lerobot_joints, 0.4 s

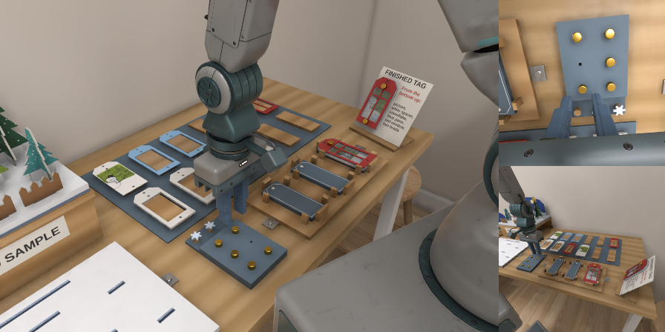R joints -28 33 -3 132 5 15 1, 388 154 52, 0 0 -100, -33 94 0, 24. Torso joints 561. Base. Camera -57 378 496, 71 -40 -58, -49 -87 1
{"j1.pos": -27.7, "j2.pos": 33.1, "j3.pos": -2.8, "j4.pos": 132.5, "j5.pos": 5.4, "j6.pos": 14.8, "j7.pos": 0.8, "grip.pos": 22, "t1.pos": 560.5, "forward.pos": 0.0, "left.pos": 0.0, "turn_left.pos": 0.0}

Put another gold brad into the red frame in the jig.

{"j1.pos": -27.2, "j2.pos": 36.7, "j3.pos": -2.0, "j4.pos": 132.4, "j5.pos": 5.8, "j6.pos": 11.2, "j7.pos": 0.6, "grip.pos": 22, "t1.pos": 560.6, "forward.pos": -0.2, "left.pos": 0.0, "turn_left.pos": 0.0}
